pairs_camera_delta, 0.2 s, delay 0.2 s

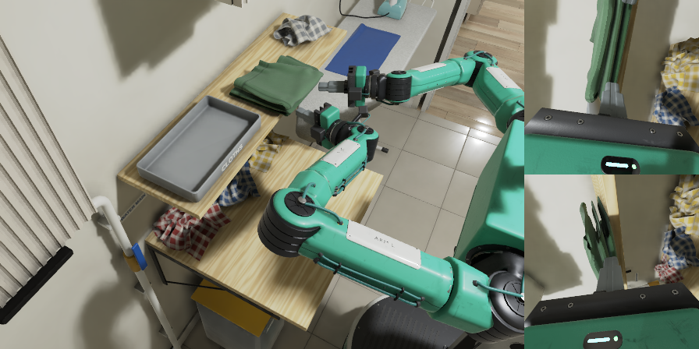R 177 -256 1230, -96 -6 27, 15 69 71, 0. L 107 -169 1156, -66 -46 60, 15 69 70, 0. Base. Camera 1110, -1 -64 -77

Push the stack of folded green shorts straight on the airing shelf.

R: position x=-10 y=-5 z=+4 rotation rx=-0.1 ry=+0.0 rz=+0.0 | L: position x=-9 y=-4 z=+4 | base forward=+0 left=+0 turn_left=+0.0
